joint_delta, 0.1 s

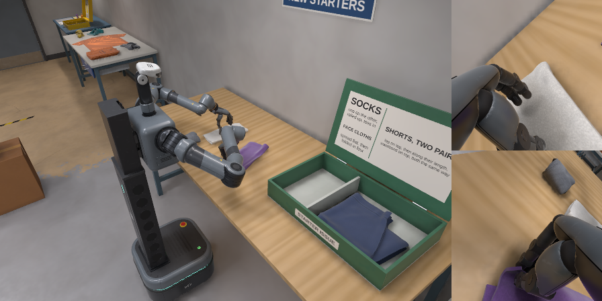R joints 38 63 -48 130 89 -68 -36, 408 -88 16, 1 -9 -100, -19 98 -9, 2, tips 16 29 123, 23 47 124, 6 47 123, -13 48 121. L joints 55 74 -66 127 42 -67 75, 560 174 73, 0 1 -100, -100 1 0, 62, tips 16 -8 124, 27 -86 125, 6 -86 125, -16 -86 121. Torso joints 569. Base. Camera -310 -1376 1076, 40 72 -56, 85 -52 -6

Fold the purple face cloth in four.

R497500499500500502498498t506543479i498479488m500488494r500500500 L500500500499501500500501t500500500i500500500m500500500r500500500 B500500500
